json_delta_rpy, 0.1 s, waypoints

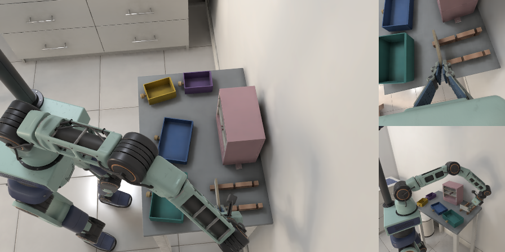R 597 16 853, -18 45 -87, 93 36 -1, 6. Base. Camera 591 -282 2073, -13 42 -90, 96 28 -1

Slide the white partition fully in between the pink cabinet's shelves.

{"arm": {"position": {"x": -4.2, "y": 3.4, "z": 14.7}, "rotation": {"roll": -1.4, "pitch": 0.0, "yaw": -5.4}, "grip": 0.00}, "base": {"forward": 0.5, "left": 0.3, "turn_left": 0.0}}
